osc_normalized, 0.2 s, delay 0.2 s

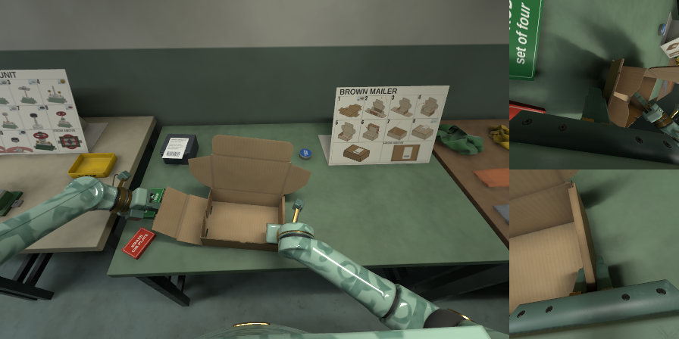R 403 -100 26, 52 2 -85, -10 -99 -9, 9. L 462 250 81, 20 -64 -74, -7 -76 64, 0. Base. Camera 112 -3 671, 65 -3 -76, -4 -100 0

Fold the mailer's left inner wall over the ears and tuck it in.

[0.000, 0.006, -0.007, -0.027, -0.003, -0.012, 1.00, -0.027, -0.175, 0.085, 0.108, -0.098, 0.056, 0.28, 0.000, 0.000, 0.000]
